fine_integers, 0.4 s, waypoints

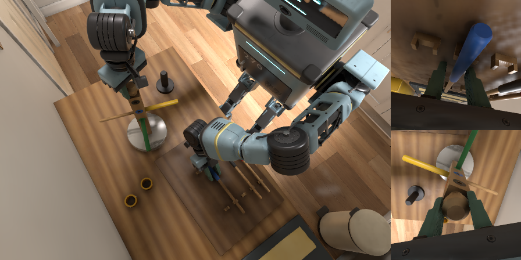R 563 -162 348, 1 2 -100, 98 17 1, 35. L 484 147 27, 9 64 -76, -99 10 -4, 29. Base. Camera 692 192 925, -29 -24 -93, -73 68 5
56322,-16223,34760,-20172,-24065,-317,3497,48440,14734,2688,-17155,18674,5822,2886,0,0,0

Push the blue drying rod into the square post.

56290,-16243,34767,-20148,-24065,-282,2543,48440,14725,2712,-17155,18675,5809,0,0,-4,-1
